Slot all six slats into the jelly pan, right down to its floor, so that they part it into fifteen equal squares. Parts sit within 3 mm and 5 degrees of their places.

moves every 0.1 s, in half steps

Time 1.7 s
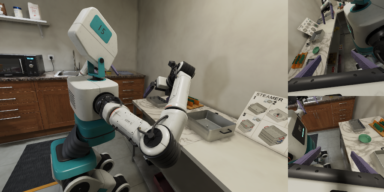C519 R520563419470566569595520522128e513559315 L436553499563561452425531441128e352575538

hold
R500494500e500494500 L500494500
R500482500e500482500 L500482500e500482500
R500466500e500468500 L500466500e500466500
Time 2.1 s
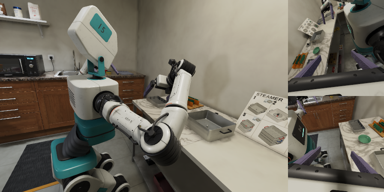C519 R520560419470566569595520522128e514557315 L436550499563561452425531441128e352573538

R500454500e504460504 L500454500e498452500
R500450500e506460505 L500450500e496446498
R500452500e506462505 L500452500e496450498
R500458500e502460502 L500458500e500458500
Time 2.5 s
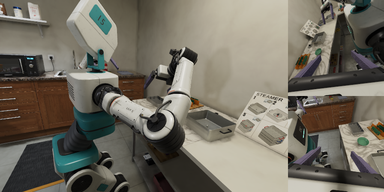C519 R520549419470566569595520522128e515549316 L436539499563561452425531441128e351561537

R500460500e498460500 L500462500e502462500
R500464500e496458496 L500466500e502468500
R500476500e489456491 L500476500e506480501
L500490500
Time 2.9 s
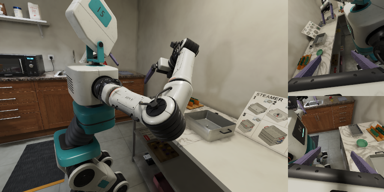C519 R520543419470566569595520522128e514540315 L436533499563561452425531441128e352555537

hold
hold
hold
hold
hold
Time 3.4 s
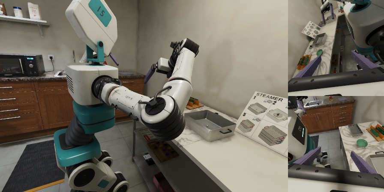C519 R520543419470566569595520522128e513539315 L436533499563561452425531441128e352555538

B500500496
B500500490
B500500484
B500500478
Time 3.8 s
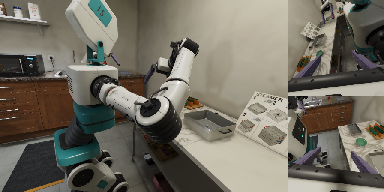C519 R519543415472566570596520519128e510539312 L439533498561561450423531444128e356555539

B500500473
B500500467
B500500461
L502500500 B500500456
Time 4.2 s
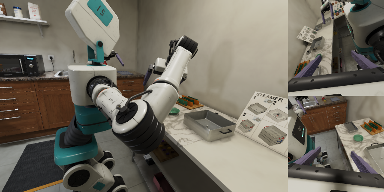C519 R519543405480566572598520508128e500539304 L448533496556561444418531452128e368555545

R500500498 B500500451
B500500446
B500500441
B500500437
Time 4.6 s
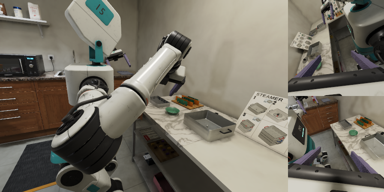C519 R515543388493566575598520492128e480539292 L461533490545561435411531467128e389554552

B500500434
B500500430
B500500427
B500500424
